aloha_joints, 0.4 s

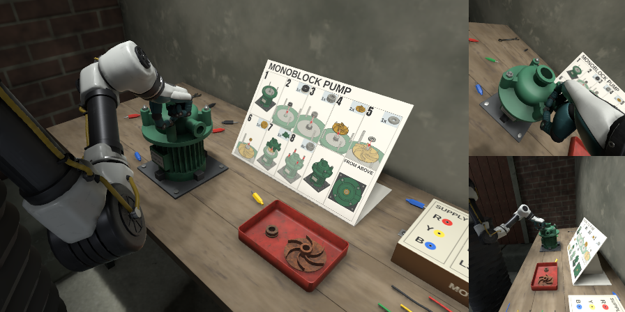R joints -3 20 117 -7 -82 46, 415 -370 192, 8 -1 -100, 77 -63 7, 2, tips 16 34 107, 18 57 108, 7 44 66, -9 40 59, -21 40 54. Torso joints 443. Base. Camera -315 -439 592, 82 -9 -57, -12 -99 -1
[-0.056, 0.347, 2.049, -0.122, -1.434, 0.803, 0.02, 0.016, 0.034, 0.107, 0.018, 0.057, 0.108, 0.007, 0.044, 0.066, -0.009, 0.040, 0.059, -0.021, 0.040, 0.054, 0.443, 0.000, 0.000, 0.000]

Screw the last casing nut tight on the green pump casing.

[0.032, 0.204, 1.961, -0.368, -1.567, 1.000, 0.00, 0.020, 0.051, 0.097, 0.022, 0.041, 0.097, 0.007, 0.044, 0.064, -0.010, 0.041, 0.056, -0.021, 0.042, 0.051, 0.443, 0.000, 0.000, 0.000]
